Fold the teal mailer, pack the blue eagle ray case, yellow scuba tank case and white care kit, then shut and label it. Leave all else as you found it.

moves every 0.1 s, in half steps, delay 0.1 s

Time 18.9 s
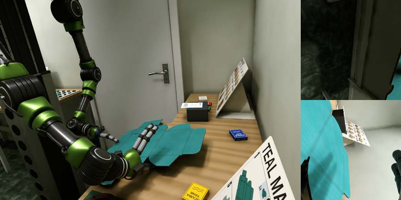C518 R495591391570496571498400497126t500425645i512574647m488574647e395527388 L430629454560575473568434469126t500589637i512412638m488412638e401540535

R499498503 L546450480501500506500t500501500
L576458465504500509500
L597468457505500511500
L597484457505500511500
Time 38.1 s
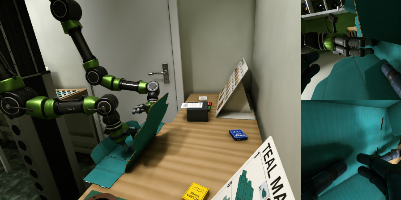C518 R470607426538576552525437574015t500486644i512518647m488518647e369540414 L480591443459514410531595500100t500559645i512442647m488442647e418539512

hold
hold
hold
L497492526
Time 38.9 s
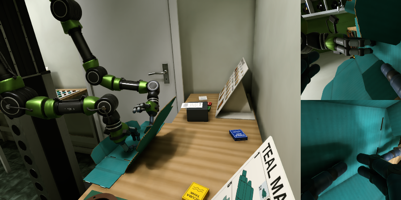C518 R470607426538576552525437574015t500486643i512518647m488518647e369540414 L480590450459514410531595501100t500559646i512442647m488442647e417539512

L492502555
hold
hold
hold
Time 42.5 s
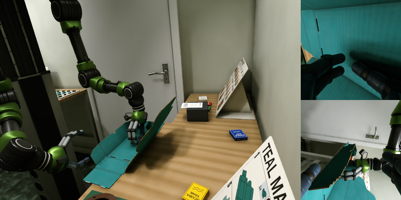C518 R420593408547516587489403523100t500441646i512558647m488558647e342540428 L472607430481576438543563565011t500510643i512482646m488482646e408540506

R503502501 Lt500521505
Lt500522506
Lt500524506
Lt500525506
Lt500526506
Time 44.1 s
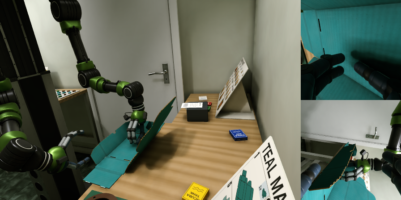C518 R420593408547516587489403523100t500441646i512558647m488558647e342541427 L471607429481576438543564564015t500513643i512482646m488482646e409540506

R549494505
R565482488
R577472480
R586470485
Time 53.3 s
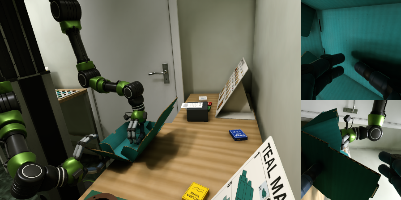C518 R442591397559481578472404498090t500446645i512552647m488552647e355542411 L471606429481576438543564564015t500514644i512482646m488482646e409540506

R528480535491466495500
R527484542490472498500t500503500
R521492534493482499500t500503500
R511496517497492499500
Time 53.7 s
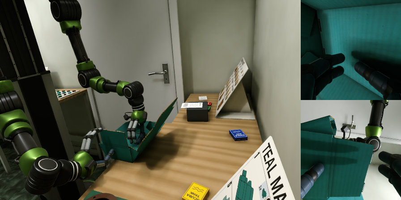C518 R446587402543484589470405497088t500447646i512552647m488552647e361541406 L471606429481576438543564564015t500514644i512482646m488482646e409540506

R495504489504510500500
R479512466510524502500
R457516445509530505500
R441514435504528507500t500499500
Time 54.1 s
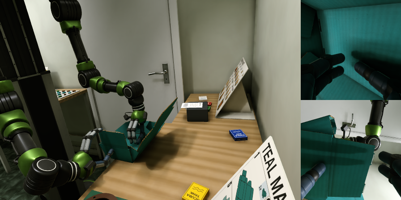C518 R445588400548482586470405497086t500450646i512552647m488552647e361541406 L471606429481576438543564564015t500514644i512482646m488482646e409540506

R432504424501520506500
R432494415498514505500t500498500
R434484406t500498500
R441480407
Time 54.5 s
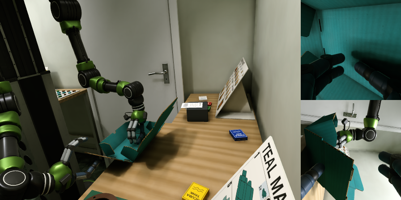C518 R432588384559484579474404500087t500448646i512552647m488552647e356541407 L471606429481576438543564564015t500514644i512482646m488482646e409540506

R458482432501500502500
hold
hold
hold
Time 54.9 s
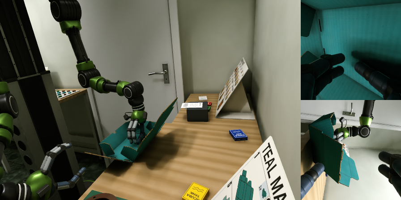C518 R426586376559484579474403500088t500447646i512552647m488552647e357541403 L471606429481576438543564564015t500514644i512482646m488482646e409540506

hold
R501458493498500501500 L501482506
R502420490495500503500t500503500i500496500m500496500 L501446506
R520408508481498511500i500497500m500497500 L499410512
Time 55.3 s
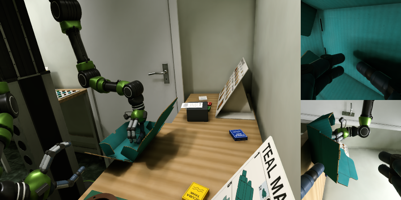C518 R426582375559485579475403500088t500447646i512552647m488552647e357541403 L472604429481576438543563565024t500523646i512482646m488482646e408540506

R541424538469498519500t500510500i500492500m500492500 L496396515499496503500t500524499i500497500m500497500
R557444561460496527500t500504500i500495500m500495500 L497408517496478511500t500494499
R563460574458498527500t500504500i500492500m500492500 L496438520493458521500t500498499i500495500m500495500
R566476579458498527500t500505500i500495500m500495500 L498468519491438531500t500501499i500502499m500502499
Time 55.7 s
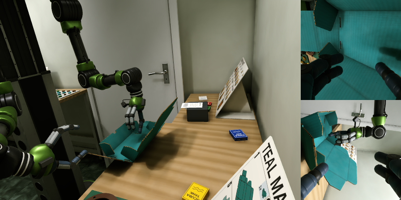C518 R434571381558507581487403518074t500454646i512545647m488545647e354542411 L472589432483575436536565567050t500546648i512480647m488480647e407541508

R568492585458500527500t500509500i500492500m500492500 L501484515491428536500t500504498i500491500m500491500
R570508588460500527500t500505500i500495500m500495500 L502492517491424540500t500495498
R569520591461500526500t500507500i500492500m500492500 L502494517491422540500i500487500m500487500
R567534592462500523500i500495500m500495500 L502494521489422541500t500490499i500492500m500492500
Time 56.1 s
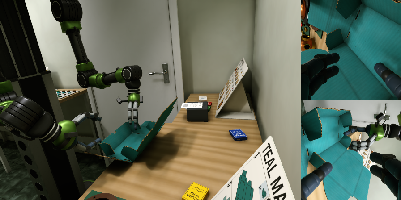C518 R445570395554536576503409541060t500461646i512538647m488538647e351542416 L472586434496569428492572569057t500545646i512472646m488472646e405541510

R565544591462500523500t500509500i500492500m500492500 L502496521492422542500t500495500i500496500m500496500
R560554591464502522500t500505500i500495500m500495500 L503496525492422542500i500498500m500498500
R558562587466502521500t500508500i500492500m500492500 L503496525493424544500t500501500i500495500m500495500
R552572584469504519500i500495500m500495500 L504498527493424544500t500505500i500490500m500490500
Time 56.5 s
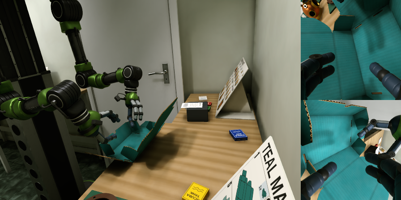C518 R457579410548559565515422560044t500469646i512530647m488530647e352542415 L473585437514567427445567550056t500539646i512466646m488466646e401542513

R549578578469504518500t500506500i500492500m500492500 L505498529493424546500t500502500i500494500m500494500
R544586572470504517500t500506500i500495500m500495500 L506496530496424546500t500509500i500490500m500490500
R538588564472502516500t500506500i500495500m500495500 L507494532497426548500t500504500i500496500m500496500
R526586543481502511500t500502500i500499500m500499500 L508494534498428550500t500511500i500489500m500489500
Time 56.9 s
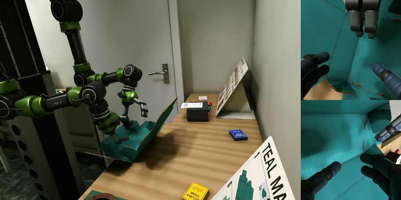C518 R465593423541575552524436573029t500477646i512523647m488523647e359542414 L475584443528570435414548515072t500545646i512456647m488456647e398542515

R512578525487502506500t500507498i500494499m500494499 L508494534497428553500t500503500i500496500m500496500
R504560509t500502500i500497500m500497500 L508496534498430555500t500510500i500489500m500489500
R499542503t500504499i500497499m500497499 L508496534499432556500t500504500i500496500m500496500
R497522499t500499500i500499500m500499500 L510498533499434556500t500511500i500489500m500489500
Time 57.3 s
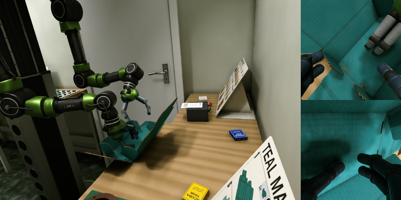C518 R468606427539580546527442577018t500483645i512519646m488519646e365541415 L477584449530579446405519475090t500554646i512447647m488447647e397542516

Rt500495501 L512500534500434558500t500505500i500496500m500496500
Rt500492503i500500501m500500501 L512504534500434560500t500511500i500489500m500489500
Rt500490504 L512506534501436562500t500505500i500495500m500495500
Rt500488504 L510506533500436563500t500511500i500489500m500489500
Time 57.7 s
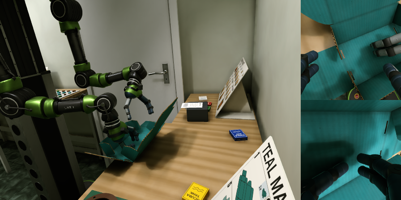C518 R468607427539580546527443577014t500488642i512518647m488518647e366541415 L479584455519588456421488440110t500564646i512438647m488438647e399542515

Rt500487505 L511508532500438563500t500505500i500495500m500495500
Rt500486505 L511508532500438563500t500510498i500490498m500490498
Rt500484506 L511512532500438563500t500505499i500495499m500495499
Rt500483506 L510514530500438563500t500510496i500490496m500490496
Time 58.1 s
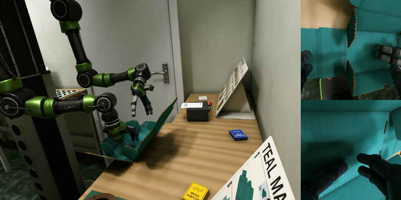C518 R468607427539580546527443577015t500487643i512518647m488518647e366541415 L480586460501592460458464417126t500574645i512428646m488428646e402542515

R496510502t500482505 L512516530498438563500t500502499i500497499m500497499
Rt500481505 L513518527498438563500t500509495i500491495m500491495
Rt500480505 L513522527499440565500t500505497i500494497m500494497
Rt500479505 L512524525499440565500t500511493i500489493m500489493
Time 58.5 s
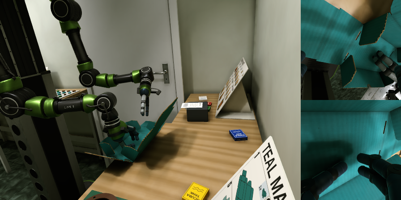C518 R468606427539580546527443577015t500486644i512518647m488518647e366541415 L482589466479586454513456411126t500583641i512419642m488419642e406541515

Rt500478505 L514528524500440564500t500504497i500496497m500496497
Rt500477505 L514532520500440563500t500510493i500490493m500490493
Rt500476505 L513534518500440563500t500503498i500497498m500497498
L514538515498440563500t500511493i500489493m500489493
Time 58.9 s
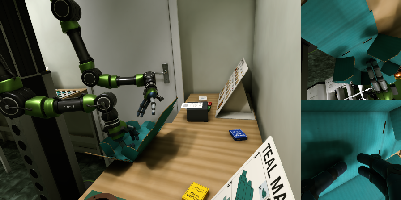C518 R468606427539580546527443577016t500485644i512518647m488518647e366541415 L484593469466577445553467422126t500591636i512411637m488411637e409541516

Rt500475505 L514538511499444561500t500502498i500497498m500497498
Rt500474505 L514534506500452554500t500509493i500490493m500490493
L509530500501462542500i500492495m500492495
Rt500473504 L497534479501472529500
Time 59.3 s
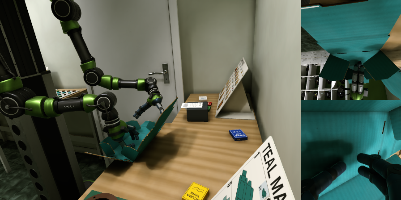C518 R468606428539580546527442577017t500484645i512518647m488518647e366541415 L486599471461563433582491444126t500599630i512402632m488402632e411540517

Rt500473504 L484540463500482518500
Rt500472504 L482532464t500501499
Rt500472504 L489516478
Rt500472504
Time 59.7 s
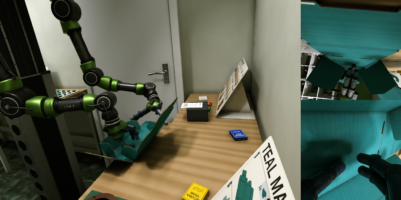C518 R468606428539580546527442577018t500483645i512518647m488518647e366541415 L485605466461558428588500453126t500603627i512397629m488397629e411541516

Rt500471504
L499500498
Rt500471504
Rt500470504
R496520495
hold
Rt500469504
hold
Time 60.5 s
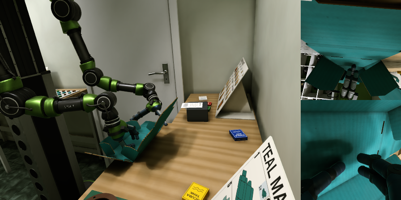C518 R469606428539580546527442577019t500482645i512518647m488518647e366541415 L484605466462558428588500453126t500603627i512397629m488397629e410541516

Rt500468504
hold
L499502494
Rt500467504 L490512467502502499500
L480522441
Rt500466504 L471522427
L470514430
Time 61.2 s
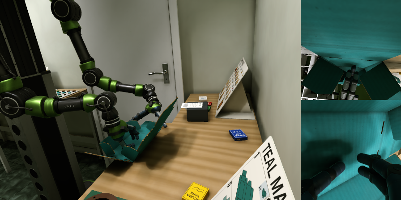C518 R469606428539580546527442577019t500482645i512518647m488518647e366541415 L483607462461559429588500452126t500603627i512397629m488397629e410541515

L473502444498500501500
L481492460496500502500
Rt500466503 L489482481493500504500
L495478494491500504500
